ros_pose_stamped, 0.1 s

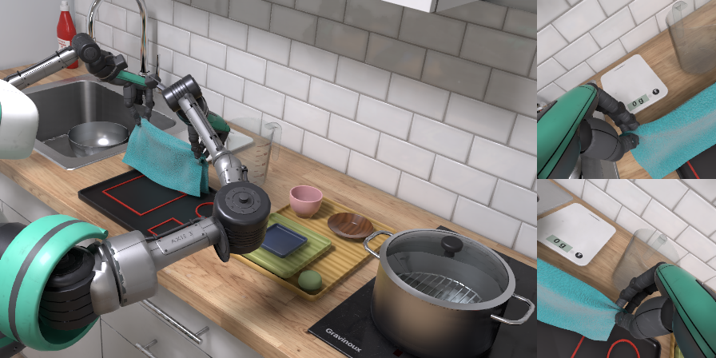R 642 -109 123, 8 14 -99, 98 -21 5, 2, tips 15 38 125, 23 55 125, 5 55 126, -10 43 56, -22 42 51. L 698 93 133, -1 -19 -98, -95 31 -5, 1, tips 16 -36 125, 25 -51 126, 9 -53 126, -10 -43 56, -22 -42 51. Base. Camera -488 -756 779, 81 34 -48, 43 -90 8
right_pose: {position: {x: 0.6416, y: -0.1086, z: 0.1234}, orientation: {x: -0.773, y: -0.629, z: -0.076, w: 0.031}}
right_gripper: {position: 0.0022}
right_thumb: {thumb_x: 0.0149, thumb_y: 0.0378, thumb_z: 0.1247}
right_index: {index_x: 0.0227, index_y: 0.0553, index_z: 0.1251}
right_middle: {middle_x: 0.0051, middle_y: 0.0548, middle_z: 0.1261}
right_ring: {ring_x: -0.0104, ring_y: 0.0430, ring_z: 0.0558}
right_little: {little_x: -0.0220, little_y: 0.0415, little_z: 0.0510}
left_pose: {position: {x: 0.6982, y: 0.0925, z: 0.1325}, orientation: {x: 0.583, y: -0.807, z: 0.073, w: 0.058}}
left_gripper: {position: 0.0012}
left_thumb: {thumb_x: 0.0157, thumb_y: -0.0359, thumb_z: 0.1247}
left_index: {index_x: 0.0252, index_y: -0.0514, index_z: 0.1256}
left_middle: {middle_x: 0.0087, middle_y: -0.0529, middle_z: 0.1259}
left_ring: {ring_x: -0.0100, ring_y: -0.0430, ring_z: 0.0560}
left_little: {little_x: -0.0218, little_y: -0.0416, little_z: 0.0505}
base: {forward: 0.0000, left: 0.0000, turn_left: 0.000}

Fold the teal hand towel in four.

right_pose: {position: {x: 0.6523, y: -0.1116, z: 0.1322}, orientation: {x: -0.772, y: -0.629, z: -0.087, w: 0.032}}
right_gripper: {position: 0.0000}
right_thumb: {thumb_x: 0.0173, thumb_y: 0.0617, thumb_z: 0.1150}
right_index: {index_x: 0.0210, index_y: 0.0448, index_z: 0.1208}
right_middle: {middle_x: 0.0050, middle_y: 0.0425, middle_z: 0.1201}
right_ring: {ring_x: -0.0106, ring_y: 0.0428, ring_z: 0.0557}
right_little: {little_x: -0.0213, little_y: 0.0407, little_z: 0.0518}
left_pose: {position: {x: 0.7092, y: 0.0890, z: 0.1429}, orientation: {x: 0.582, y: -0.807, z: 0.084, w: 0.060}}
left_gripper: {position: 0.0000}
left_thumb: {thumb_x: 0.0177, thumb_y: -0.0592, thumb_z: 0.1150}
left_index: {index_x: 0.0210, index_y: -0.0399, index_z: 0.1207}
left_middle: {middle_x: 0.0056, middle_y: -0.0409, middle_z: 0.1197}
left_ring: {ring_x: -0.0102, ring_y: -0.0426, ring_z: 0.0557}
left_little: {little_x: -0.0214, little_y: -0.0416, little_z: 0.0504}
base: {forward: -0.0001, left: 0.0000, turn_left: 0.000}
